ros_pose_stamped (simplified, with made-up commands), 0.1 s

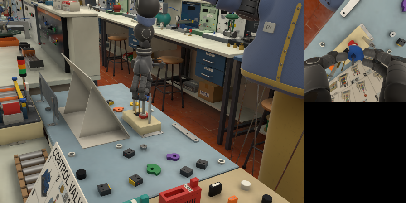R 670 -198 138, -1 0 -100, 71 70 0, 37, tips 0 -30 159, 15 29 160, -15 29 160. Base. Camera 1208 801 567, -47 -80 -37, -87 49 3
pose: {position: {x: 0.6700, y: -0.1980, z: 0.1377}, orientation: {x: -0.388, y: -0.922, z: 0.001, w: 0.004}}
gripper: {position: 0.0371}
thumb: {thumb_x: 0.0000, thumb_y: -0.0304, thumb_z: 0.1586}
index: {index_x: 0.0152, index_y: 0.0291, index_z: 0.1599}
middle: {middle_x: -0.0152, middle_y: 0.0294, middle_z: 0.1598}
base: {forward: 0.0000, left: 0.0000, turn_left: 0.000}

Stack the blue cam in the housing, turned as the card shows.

pose: {position: {x: 0.6692, y: -0.1978, z: 0.1121}, orientation: {x: -0.388, y: -0.922, z: 0.000, w: 0.003}}
gripper: {position: 0.0223}
thumb: {thumb_x: 0.0000, thumb_y: -0.0231, thumb_z: 0.1552}
index: {index_x: 0.0152, index_y: 0.0230, index_z: 0.1573}
middle: {middle_x: -0.0152, middle_y: 0.0234, middle_z: 0.1573}
